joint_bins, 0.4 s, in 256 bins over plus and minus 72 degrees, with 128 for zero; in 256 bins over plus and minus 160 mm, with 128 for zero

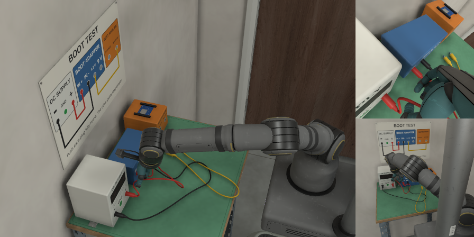R joints -65 50 -57 75 26 66 101, 536 231 75, 16 41 -90, 16 -91 -38, 13, tips 14 22 91, 14 57 92, 5 37 63. Torso joints 481. Base. Camera 159 953 1061, 25 -70 -67, -95 -32 -1

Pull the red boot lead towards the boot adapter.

126 117 122 155 116 106 107 38 128 128 128 128 127 128 128 128 128 128 128 128 128
